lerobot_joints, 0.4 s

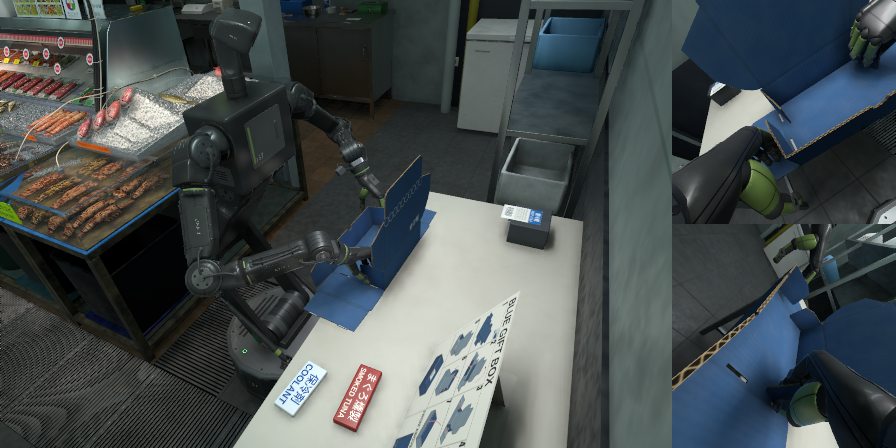R joints 24 36 -42 106 54 -52 -49, 467 -98 19, 43 1 -90, 14 99 8, 0, tips 13 36 125, 20 48 125, 4 50 124, -13 49 122, -28 50 109. L joints 8 49 -36 134 21 -76 55, 354 176 37, -5 -13 -99, -100 6 4, 52, tips 15 -13 124, 21 -80 125, 4 -81 126, -13 -81 122, -27 -83 110. Torso joints 438. Base. Camera 849 -871 870, -42 68 -60, 88 48 -7
{"right_j1.pos": 24.0, "right_j2.pos": 36.3, "right_j3.pos": -41.5, "right_j4.pos": 106.1, "right_j5.pos": 53.6, "right_j6.pos": -51.9, "right_j7.pos": -49.0, "right_grip.pos": 0, "right_thumb_x.pos": 13.1, "right_thumb_y.pos": 36.1, "right_thumb_z.pos": 124.8, "right_index_x.pos": 20.0, "right_index_y.pos": 48.5, "right_index_z.pos": 124.6, "right_middle_x.pos": 4.1, "right_middle_y.pos": 50.0, "right_middle_z.pos": 123.9, "right_ring_x.pos": -12.7, "right_ring_y.pos": 49.0, "right_ring_z.pos": 121.9, "right_little_x.pos": -28.2, "right_little_y.pos": 49.7, "right_little_z.pos": 108.9, "left_j1.pos": 8.0, "left_j2.pos": 49.2, "left_j3.pos": -36.3, "left_j4.pos": 134.2, "left_j5.pos": 21.3, "left_j6.pos": -75.7, "left_j7.pos": 54.9, "left_grip.pos": 55, "left_thumb_x.pos": 14.8, "left_thumb_y.pos": -13.1, "left_thumb_z.pos": 124.5, "left_index_x.pos": 20.9, "left_index_y.pos": -80.3, "left_index_z.pos": 125.2, "left_middle_x.pos": 4.1, "left_middle_y.pos": -80.7, "left_middle_z.pos": 125.6, "left_ring_x.pos": -12.8, "left_ring_y.pos": -80.8, "left_ring_z.pos": 121.5, "left_little_x.pos": -27.4, "left_little_y.pos": -83.1, "left_little_z.pos": 109.6, "t1.pos": 438.4, "forward.pos": 0.0, "left.pos": 0.0, "turn_left.pos": 0.0}

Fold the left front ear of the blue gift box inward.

{"right_j1.pos": 23.6, "right_j2.pos": 35.9, "right_j3.pos": -42.1, "right_j4.pos": 104.4, "right_j5.pos": 53.5, "right_j6.pos": -51.4, "right_j7.pos": -49.9, "right_grip.pos": 0, "right_thumb_x.pos": 17.6, "right_thumb_y.pos": 58.5, "right_thumb_z.pos": 116.2, "right_index_x.pos": 19.7, "right_index_y.pos": 40.9, "right_index_z.pos": 121.5, "right_middle_x.pos": 4.3, "right_middle_y.pos": 48.6, "right_middle_z.pos": 123.2, "right_ring_x.pos": -12.1, "right_ring_y.pos": 46.1, "right_ring_z.pos": 120.7, "right_little_x.pos": -27.5, "right_little_y.pos": 48.7, "right_little_z.pos": 108.5, "left_j1.pos": 14.0, "left_j2.pos": 37.0, "left_j3.pos": -46.4, "left_j4.pos": 133.7, "left_j5.pos": 7.3, "left_j6.pos": -89.7, "left_j7.pos": 52.6, "left_grip.pos": 24, "left_thumb_x.pos": 14.9, "left_thumb_y.pos": -29.2, "left_thumb_z.pos": 124.6, "left_index_x.pos": 20.6, "left_index_y.pos": -65.9, "left_index_z.pos": 125.3, "left_middle_x.pos": 4.1, "left_middle_y.pos": -63.3, "left_middle_z.pos": 125.7, "left_ring_x.pos": -12.8, "left_ring_y.pos": -64.1, "left_ring_z.pos": 121.7, "left_little_x.pos": -27.4, "left_little_y.pos": -67.8, "left_little_z.pos": 109.6, "t1.pos": 438.1, "forward.pos": 0.0, "left.pos": 0.0, "turn_left.pos": 0.0}
